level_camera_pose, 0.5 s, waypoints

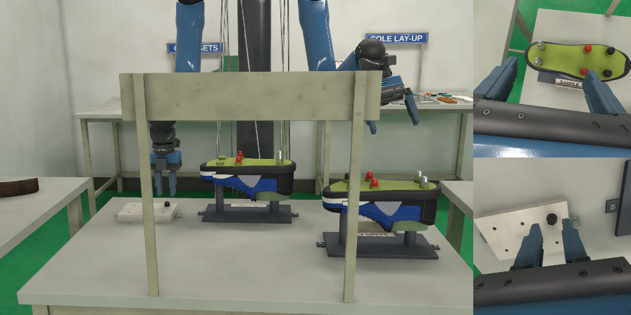R -221 453 1315, 0 100 0, 100 0 -9, 30. L 390 219 1126, 14 77 -63, -98 21 5, 94. Base. Camera 1304, 0 26 97, 100 2 0
R445613579500600500600500491030 L598555531514577437402521505094 B500500500

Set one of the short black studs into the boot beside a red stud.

R445621579500600500600500492030
